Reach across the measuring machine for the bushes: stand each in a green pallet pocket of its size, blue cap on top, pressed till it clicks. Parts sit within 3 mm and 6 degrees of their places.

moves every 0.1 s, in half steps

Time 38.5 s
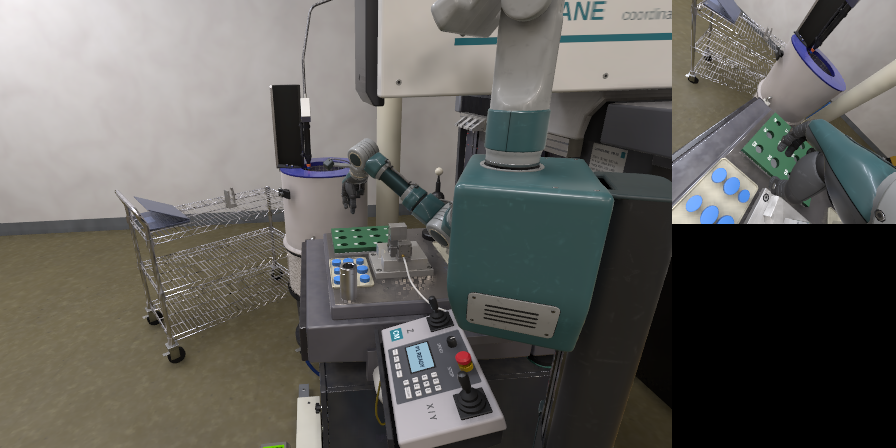C521 R510606557500600500478500598038t515520624i524573625m506573625r490540566l479539560e573599489

R566510552500514500500
R586512555500518500500
R599512549500522500500
R608510537502526501500
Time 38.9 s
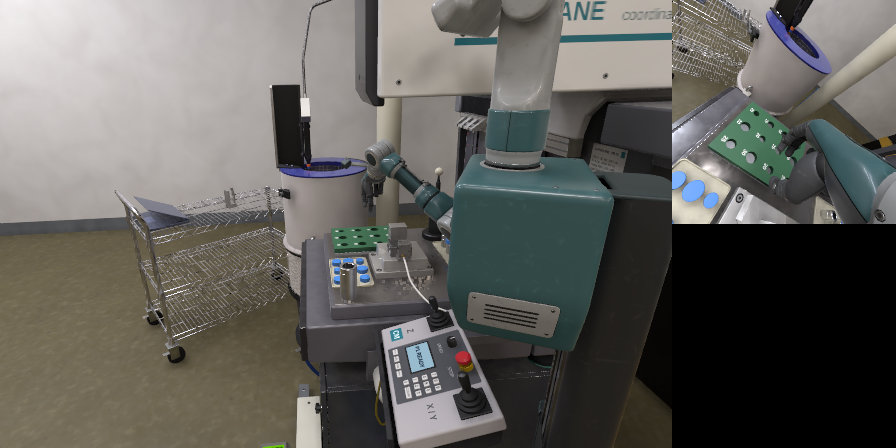C521 R527609568500600499491501600038t515520624i524573625m506573625r490540566l479539560e580598490

R613510525503528500500
R616510514501528498500
R615510509501528498500
R614510500500528500500
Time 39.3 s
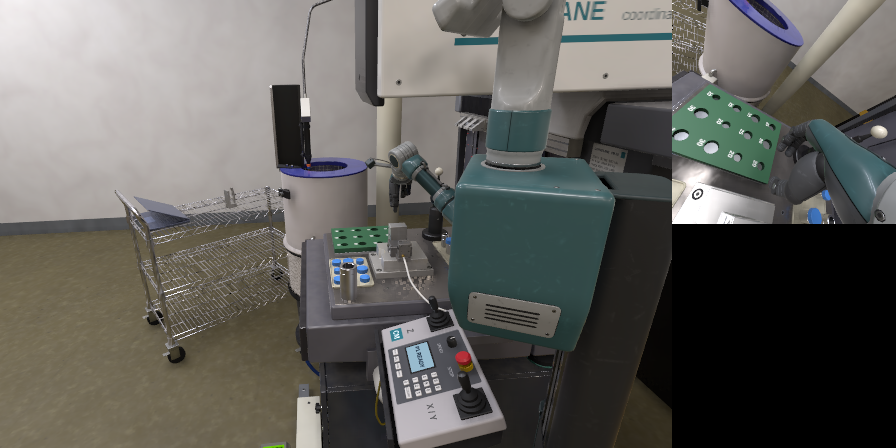C521 R551612571499600500511500599038t515520624i524573625m506573625r490540566l479539560e590600486

R614514490500526500500
R611516472500524497500e547524463
R603520453500522497500e548532451
R587522431501516498500
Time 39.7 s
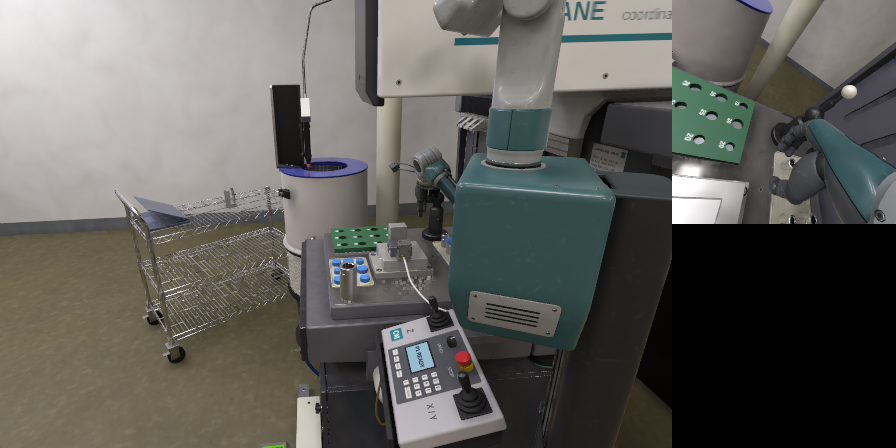C521 R572615565499600500527500596038t515520624i523573625m506573625r490540566l479539560e600606478

R575526414500512500500r500500501
R559528402
R549530396
R544530392
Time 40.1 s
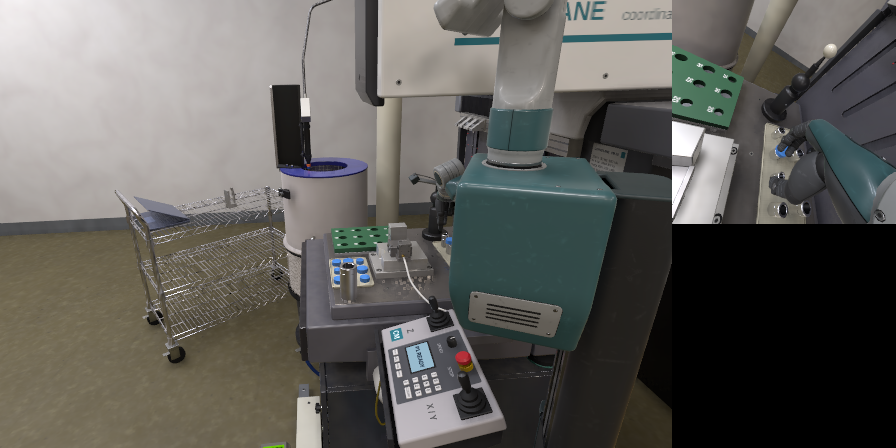C521 R584621546499600501531499595038t515520624i524573625m506573625r490540566l479539560e607617461

R542528391
R541528392e533530399
R541530392e531524392
R540530394e526518386
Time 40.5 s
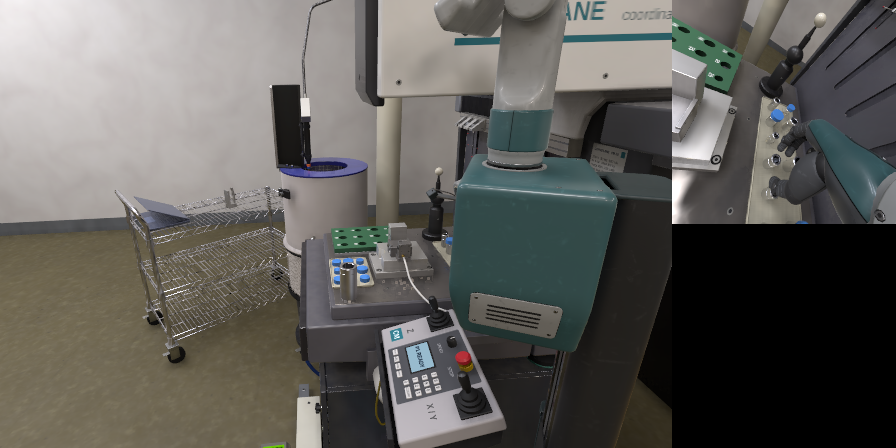C521 R592626528500600501531499595038t515520624i524573625m506573625r490540566l479539560e614624440

R539530396
R533528409
R529526424
R518522448
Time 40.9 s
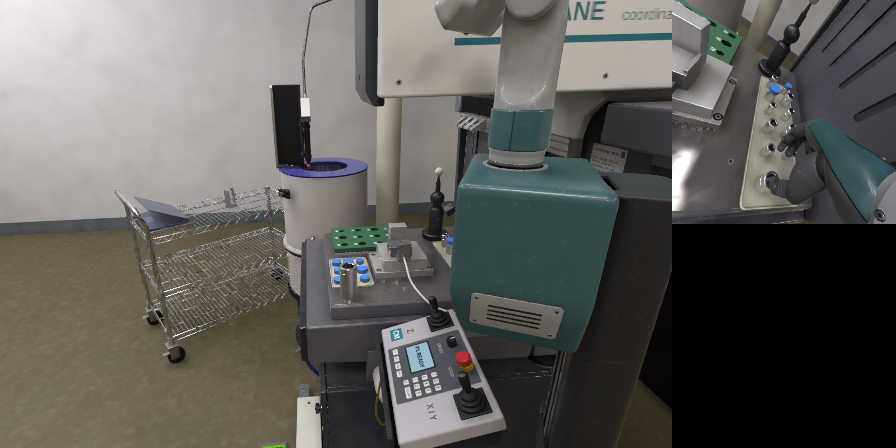C521 R600632509500600501531499595038t515520624i523573625m506573625r490540566l479539560e616625417

R510520467
R503514487
R501508496
hold
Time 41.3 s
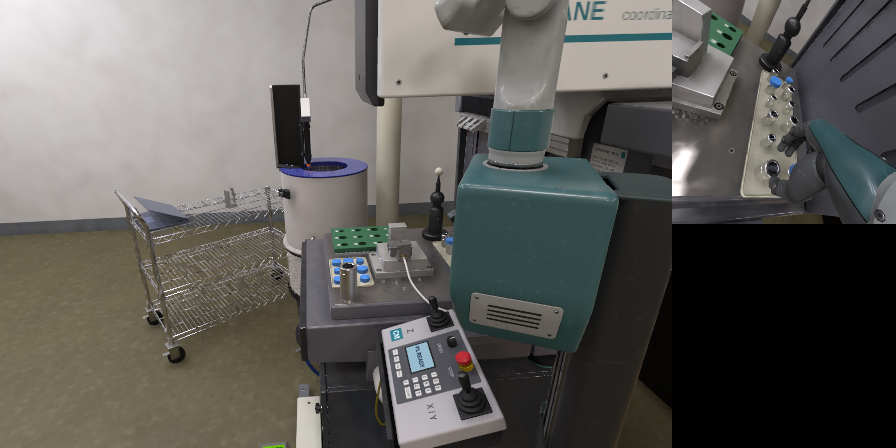C521 R601635505500600500530500595038t515520624i524573625m506573625r490540566l479539560e616625411

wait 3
R496498499
R494500501
R493500502
hold
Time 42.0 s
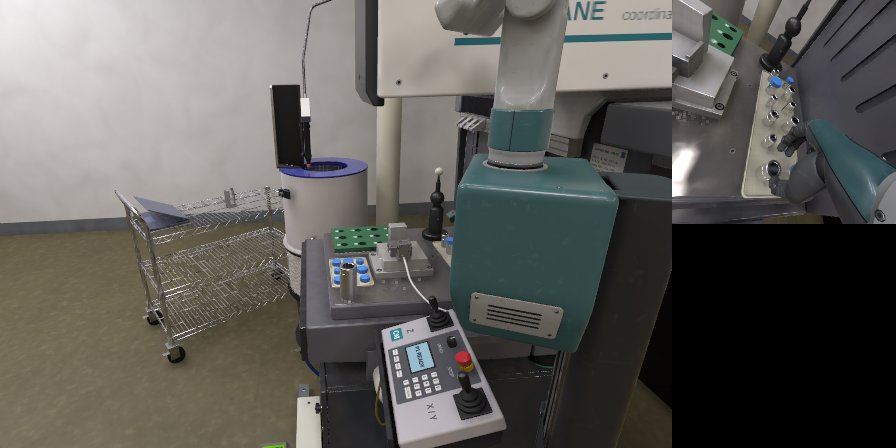C521 R601635505500600500531500595038t515520624i523573625m506573625r490540566l479539560e615625411

hold
hold
R499514494
R499530492
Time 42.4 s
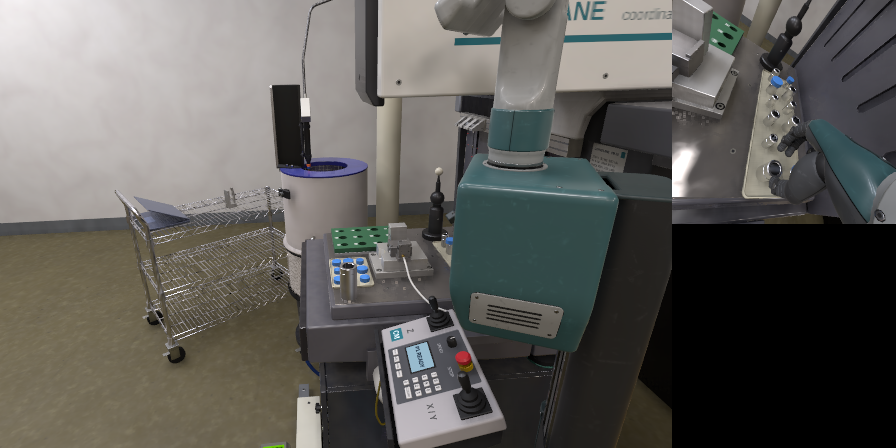C521 R601637505500600500531500595038t515520624i523573625m506573625r490540566l479539560e615625411

R498544493
R498546496
R498536499
R498524499
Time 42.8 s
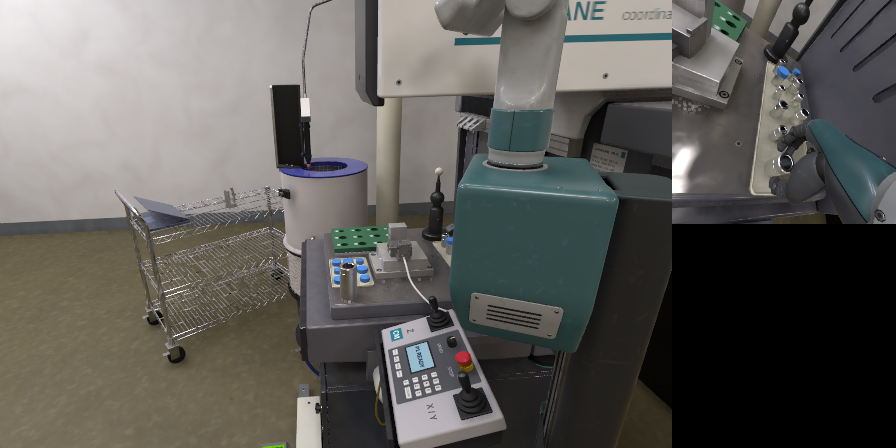C521 R601645504500600500531500595038t515520624i524573625m506573625r490540566l479539560e613626405

R498510499
R498504499
hold
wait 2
R500502497t500505500i500496500m500496500
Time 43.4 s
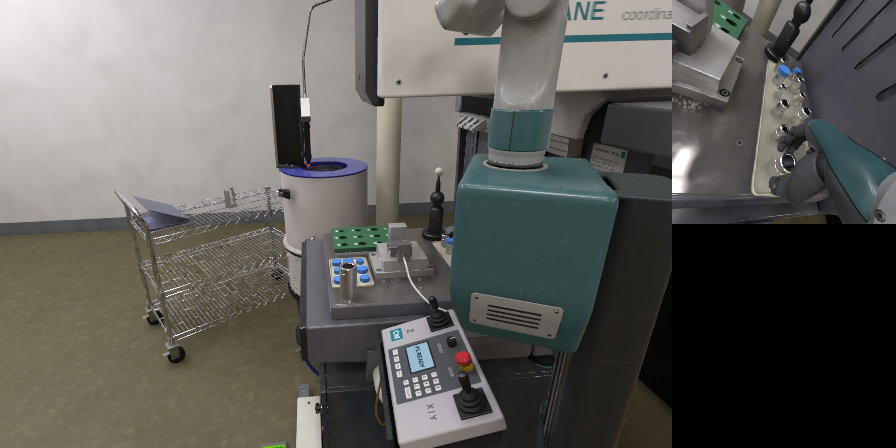C521 R601646504500600500531500595038t515520624i524573625m506573625r490540566l479539560e612626405

R500504497
R500504497i500496500m500496500
Rt500504500i500496500m500496500
Ri500496500m500496500
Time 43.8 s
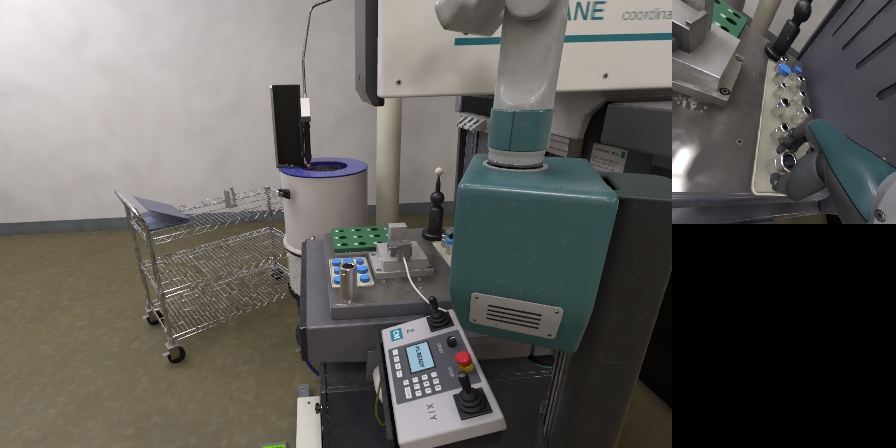C521 R601647504500600500531500595027t515526624i524568625m506568625r490540566l479539560e612626404

Rt500503500m500501500
Rt500504499m500498499r500500499l500500499
R497496498t501512497i499495499m500494498r500500497l500500497
R497484498t501516495i499493498m500491497l501500497
R498466499t501511497i499494498m500493498r500500497
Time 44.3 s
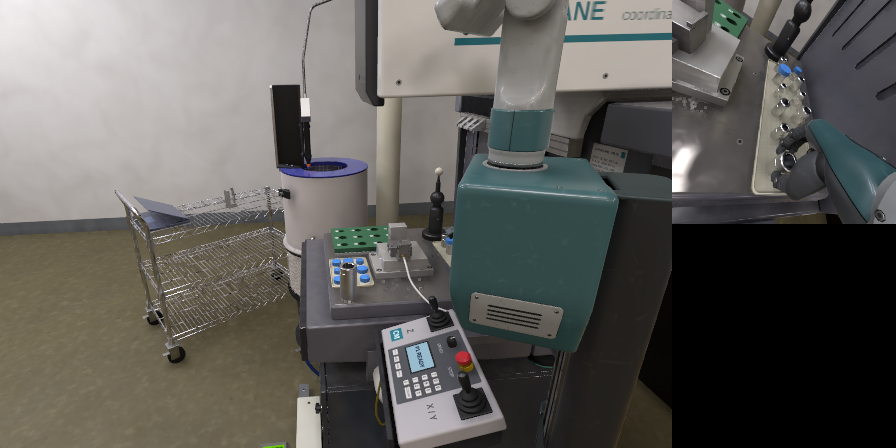C521 R601646504500600500530500595023t515529624i523566625m506568625r490540564l479539558e612626404

R500440500t501514496i499492497m500491497r500500497l501501497
R496420505t501515496i499491498r500500497
R487422523500502500500t501518495i499491498m500490497r500500497
R477438546500506500500t501519494i499491498r500500497l500500498
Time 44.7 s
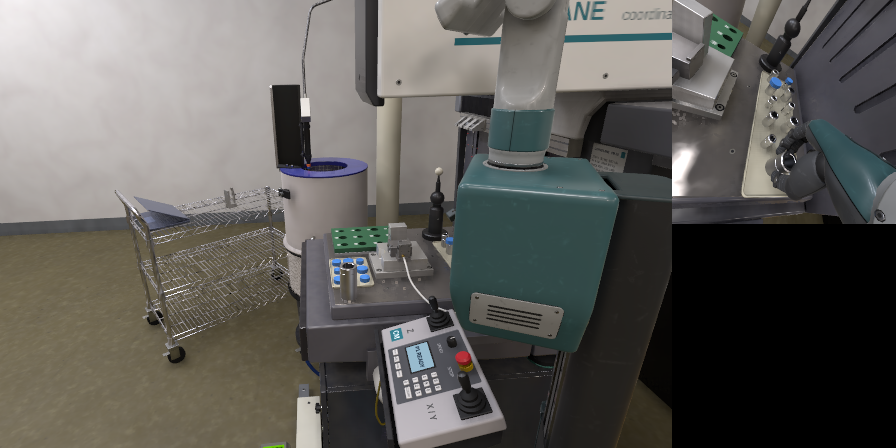C521 R600633506500600500531500595022t515528624i524565625m506567625r490540561l479540555e615625413

R466460575498512499500l500500498e496498622
R459478595498518499500t501517495i499492498r500501497l500500498e482496630
R453490605500522500500t501515496m500491497l500501498e466492628
R453494605500526500500t501514496i499493498m500492497e455490619
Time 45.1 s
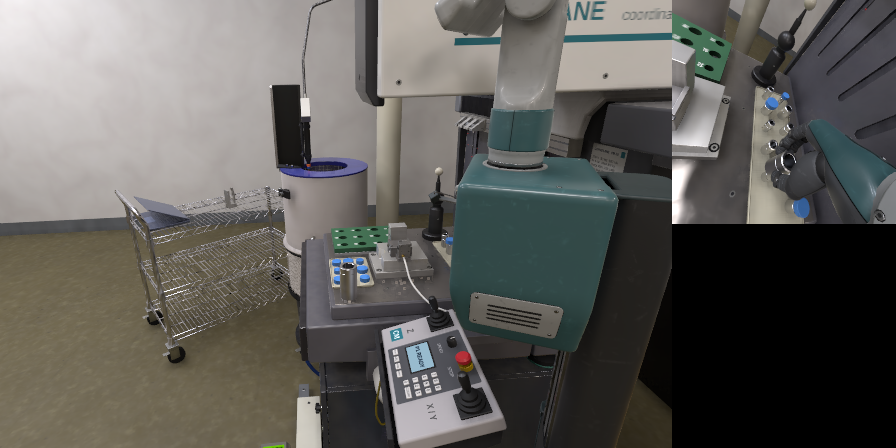C521 R593627524499600499541501591022t515529624i524565625m506567625r490541557l479540552e612625438

R454496604501526498500t501513496i499494498r499501499e451482611
R454496604501526498500m499493497l500501499e449476605
R454498604501524498500t501512497m499493498r500501499e447470600
R454498604503522500500t501513497r500502499e443464595
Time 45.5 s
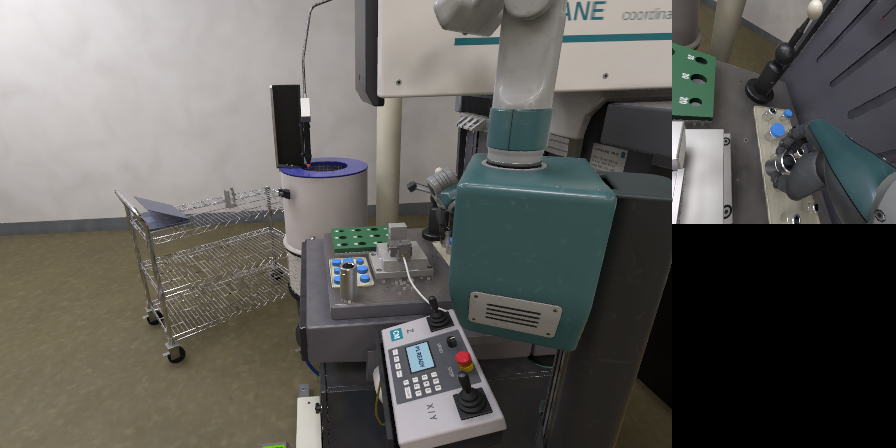C521 R584627545500600499557501582023t516528624i524565625m506567625r490542556l478542551e602620460

R448498602503518500500t501515496m500493497e444460588
R440498596502512501500e440454583
R426498584502506501500t501514496e436454572
R414498570e431456563
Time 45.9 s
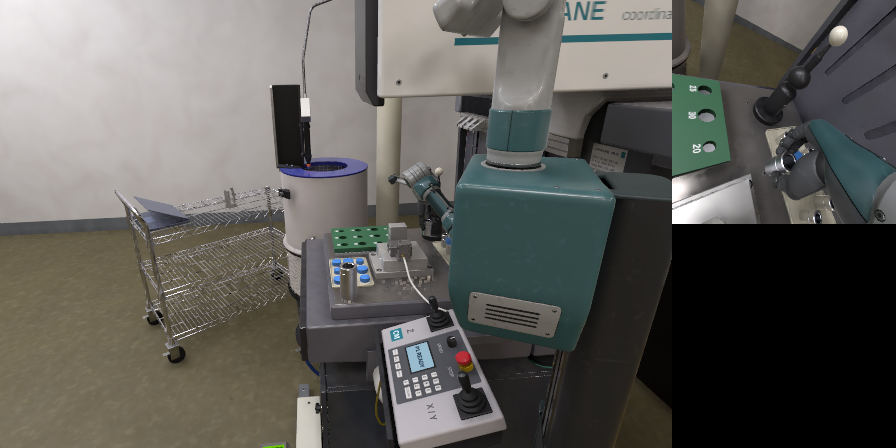C521 R572627565500600499565501576023t516528624i524565625m506567625r490543556l478542551e590611477

R401498555e426460552
R394498539
R386498522
R383500510
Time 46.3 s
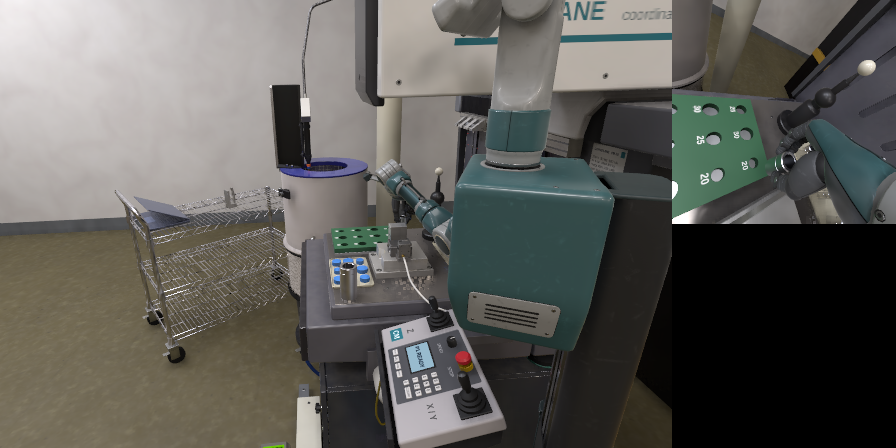C521 R552627575500600499565500576023t516528624i524565625m506567625r490543556l478542551e574604485

R382500504
R385500504502500501500
R391506503
R402516502
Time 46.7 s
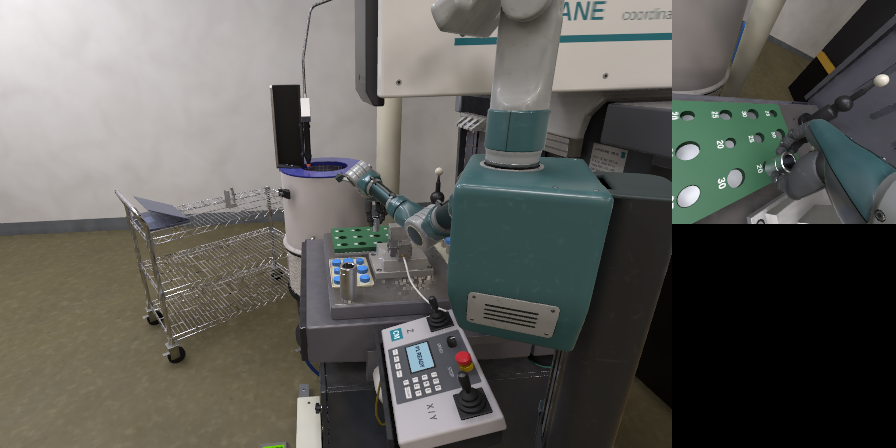C521 R528628577500600499565500576023t516528624i524565625m506567625r490543556l478542551e556598488

R433530501
R466540498
R492542497
R501532496
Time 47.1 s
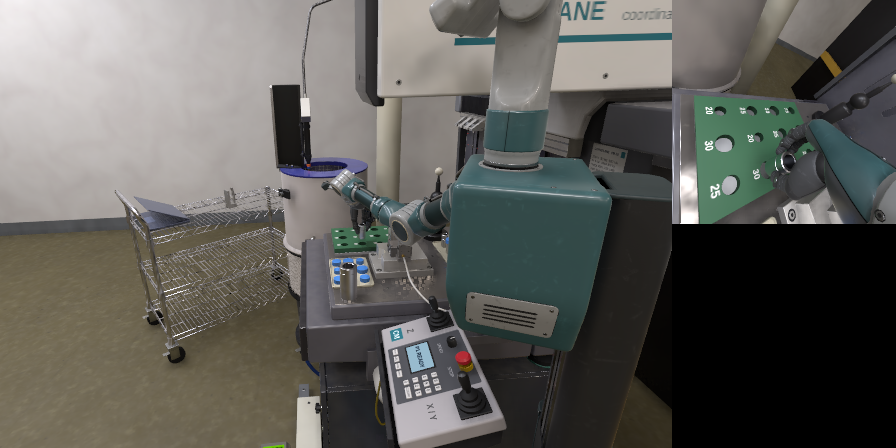C521 R518636577500600500565500576023t516528624i524565625m506567625r490543556l478542551e548595487

R502518497
R501506496
R501498496t500515496i499493498
hold
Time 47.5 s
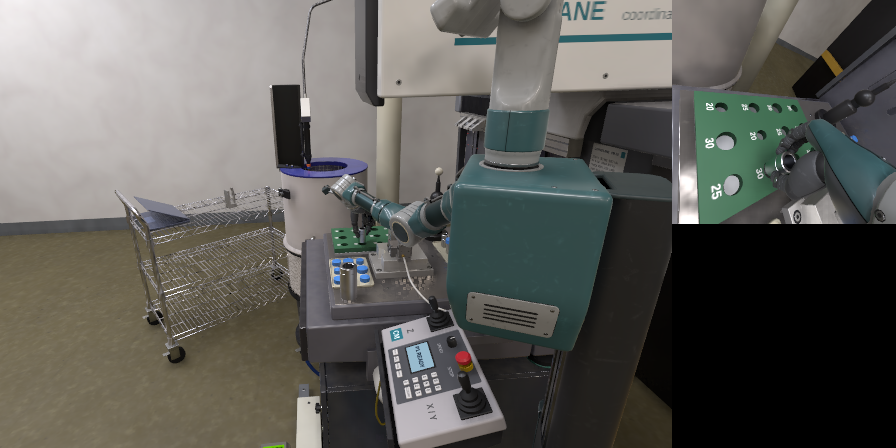C521 R518639577500600500565500576023t516528624i524565625m506567625r490543556l478542551e548596487

hold
hold
hold
R502496494
R505494494
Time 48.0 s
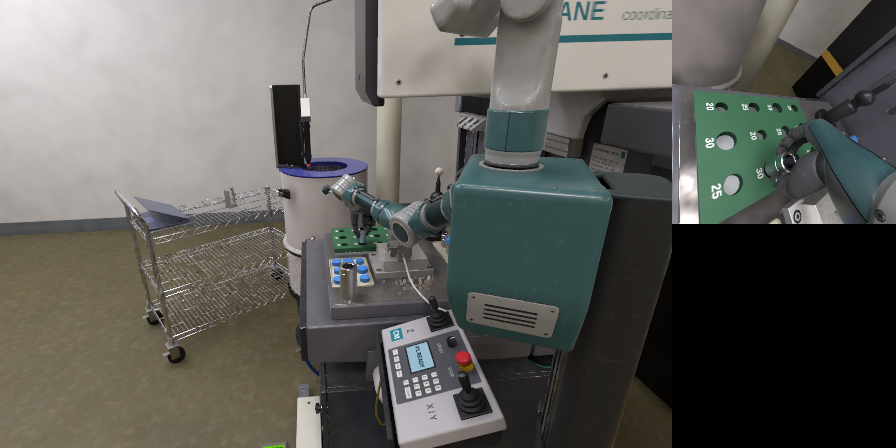C521 R518638577500600500565500576023t515528624i524565625m506567625r490543556l478542551e548596487

hold
R504496495
hold
hold
R502502497500500497500
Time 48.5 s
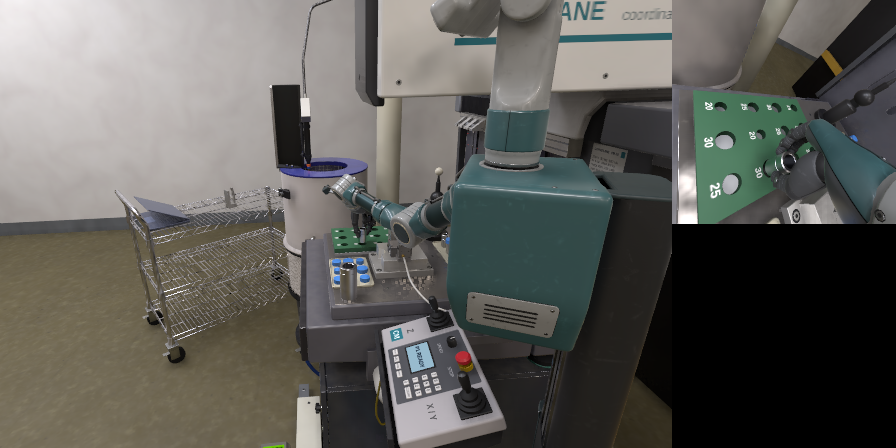C521 R519638577500600500565500576023t515528624i524565625m506567625r490543556l478542551e549597486

R502506497498500496500
R502504497
hold
hold
hold
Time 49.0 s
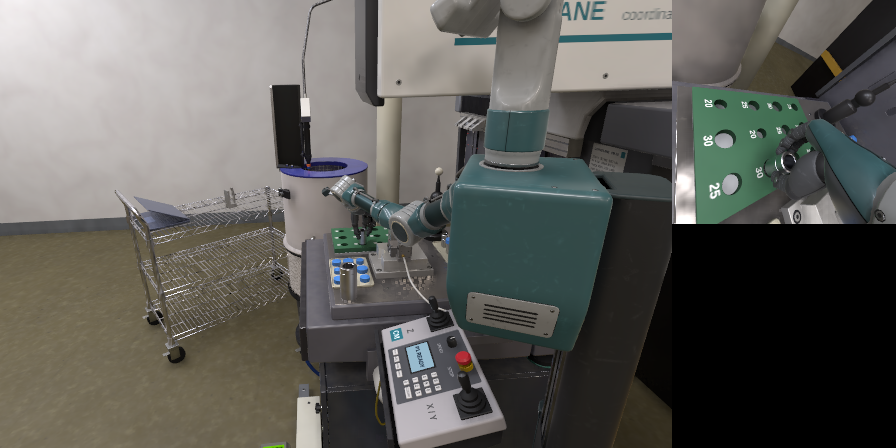C521 R519640577502600499565500576023t515528624i524565625m506567625r490543556l478542551e548596487

hold
R502500497
R501506496
R501512496
R501514496
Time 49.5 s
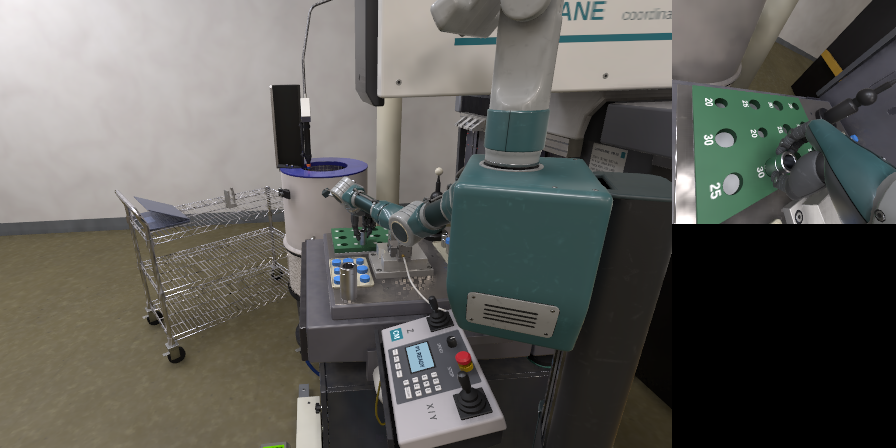C521 R519641577502600499565500576023t515528624i524565625m506567625r490543556l478542551e548596487

R504516495
R504516495
hold
R502502497
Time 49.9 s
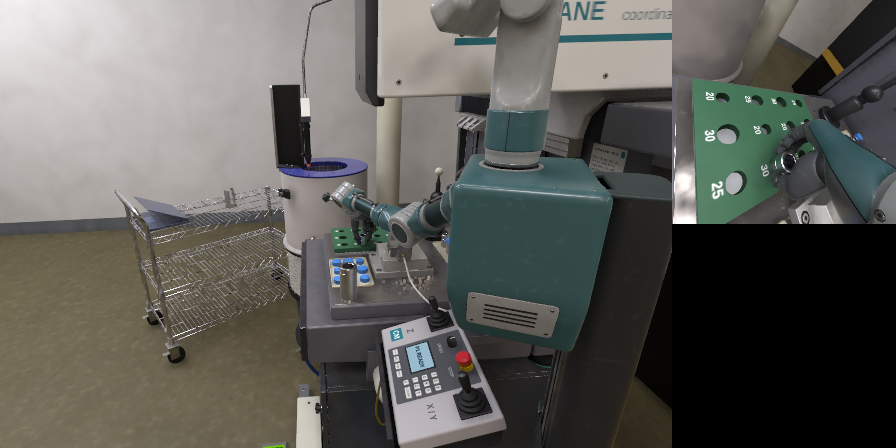C521 R519645577501600499565500576023t515528624i524565625m506567625r490543556l478542551e547596486

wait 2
Rt500511497i499495499m500495499
Rt500504499i500498499m500498499
Rt500499500i500501500m500501500
Rt500499500i500501500m500501500
R501498496t500498500i500502500m500502500
Rt500498500i500502500m500502500
Ri500502500m500502500
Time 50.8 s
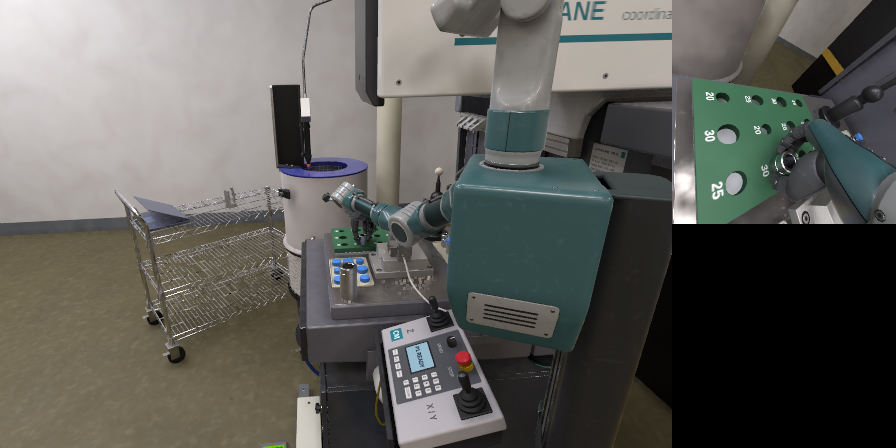C521 R519645577502600499565500576029t515525624i524568625m506570625r490543556l478542551e547596486

Rt500498500m500501500r500499502l500499501
R501494496i500501500r500498504l500498504
R502482494i500501500r500497505l501497504
R504466495i500501500r500499506l501499505
R514452495
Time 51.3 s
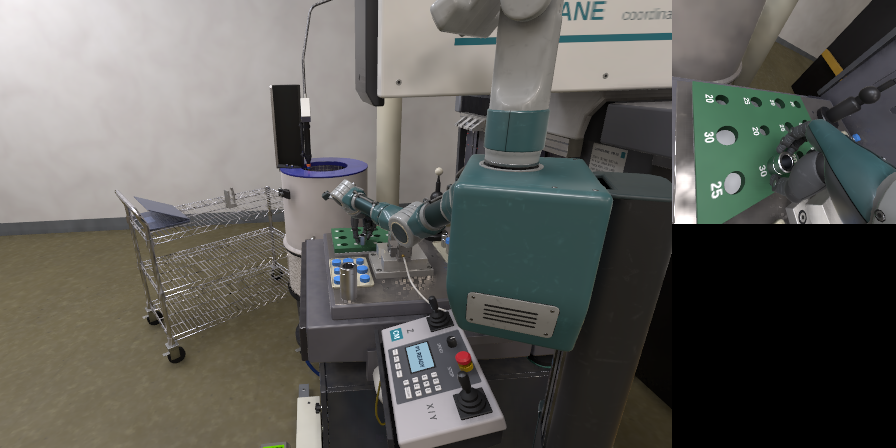C521 R519642577502600499565500576031t515524624i524569625m506570625r490540561l479539555e548596486

R529446495500498500500r500500504l500500503
R560456491500490500500
R591470490499480502500r500500502l500500502
R613484489499472502500
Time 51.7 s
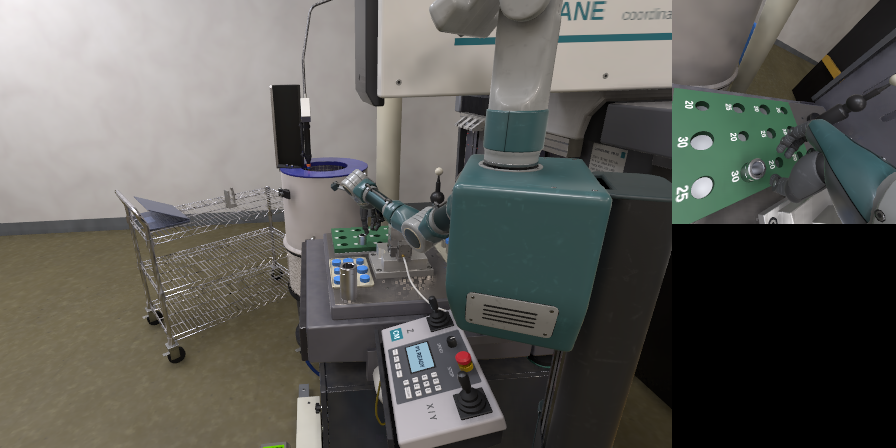C521 R530634576501600499560500580031t515524624i524570625m506570625r490540565l478539558e559601486

R618492488500468500500r500500501e625532486
R616498484500464500500
R615498483499462502500
R611498475499462502500
